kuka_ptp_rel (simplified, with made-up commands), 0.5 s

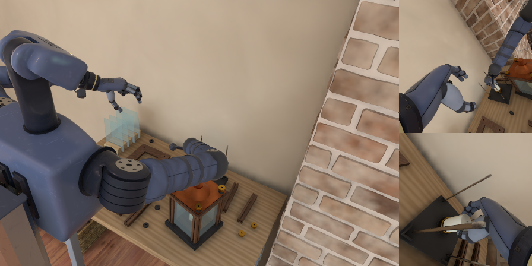R joints 69 18 -107 61 32 -46 65, 682 -136 966, 9 -24 -97, 98 17 5, 37, tips 15 20 124, 24 72 125, 6 72 125, -10 42 57, -21 40 53. L joints 73 68 -71 133 60 -37 31, 481 116 1304, 33 -33 -88, -62 63 -47, 66, tips 15 -6 124, 24 -87 125, 6 -87 125, -10 -41 66, -22 -39 60. Torso joints 925. Base. Camera -320 -606 1994, 71 36 -61, 50 -86 7

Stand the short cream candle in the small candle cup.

R: PTP_REL {A1 -0.20, A2 -0.84, A3 -1.44, A4 -1.92, A5 0.97, A6 1.93, A7 0.50}
R: GRIP(22.1)
L: PTP_REL {A1 -0.12, A2 0.05, A3 -0.05, A4 -0.03, A5 -0.09, A6 0.14, A7 -0.04}
L: GRIP(65.7)
